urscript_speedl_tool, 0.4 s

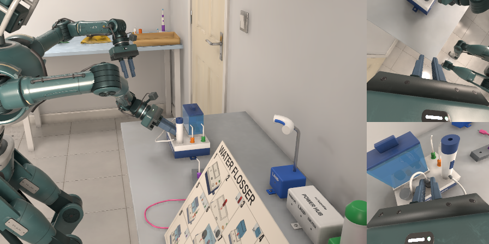R -41 623 1350, 84 52 -13, -16 0 -99, 14. L -230 488 1618, 24 89 -38, -84 0 -54, 21. Base. Camera 696, -1 40 92, 100 1 0

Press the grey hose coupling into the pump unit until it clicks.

speedl(in_tool([-0.020, 0.001, 0.013, 0.00, -0.01, 0.00]), a=5) # right
rq_move(255) # right
speedl(in_tool([0.000, 0.000, 0.000, 0.00, 0.00, 0.00]), a=5) # left
rq_move(206) # left
set_base([0.000, 0.000, 0.000])
